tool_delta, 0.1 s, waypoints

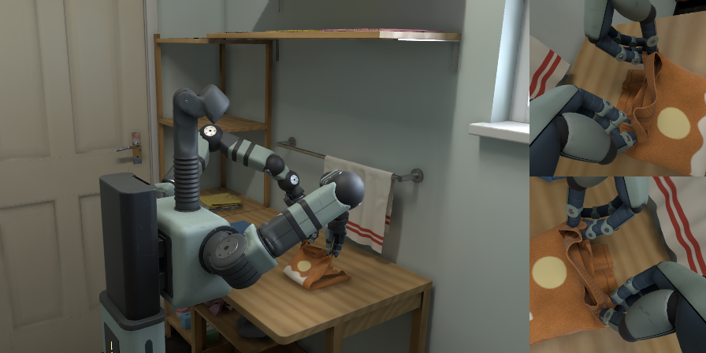R 204 618 1469, -20 97 -16, 37 22 90, 0, tips 14 35 103, 17 48 105, 3 46 105, -11 42 102. L 139 614 1551, -22 97 -14, -98 -22 -2, 0, tips 14 -35 103, 19 -48 106, 3 -48 105, -11 -42 102. Base. Camera 726, 0 25 97, 100 -1 0

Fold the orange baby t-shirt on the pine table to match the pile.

R483525515514509500500t501516493i500487495m500496498r500500500 L484474514486509500499t501482492i498513494m500507497r500499500 B500500500
